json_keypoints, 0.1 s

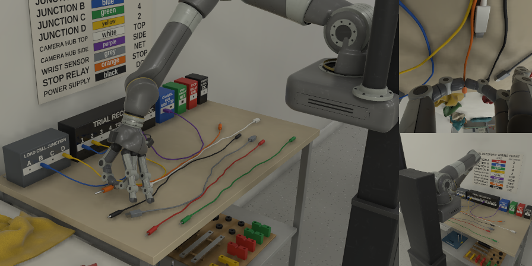R 529 399 38, 0 43 -90, -99 11 5, 0, tips 0 -15 159, 30 112 168, 0 8 161, -30 108 169. Base. Camera -388 1323 761, 52 -76 -40, -82 -58 3
{"arm": {"points": [528.8, 347.6, 146.5, 538.5, 397.6, 37.4, 518.7, 399.8, 38.5], "thumb": [0.0, -14.6, 158.5], "index": [30.3, 111.7, 167.7], "middle": [0.0, 8.2, 161.2], "ring": [-30.3, 108.0, 169.1]}, "base": [0.0, 0.0, 0.000]}

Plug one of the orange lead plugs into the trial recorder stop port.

{"arm": {"points": [530.5, 325.4, 162.3, 544.9, 374.0, 53.1, 525.4, 378.5, 54.4], "thumb": [0.0, -9.6, 155.6], "index": [30.3, 110.7, 168.7], "middle": [0.0, 0.2, 156.3], "ring": [-30.3, 100.0, 173.1]}}
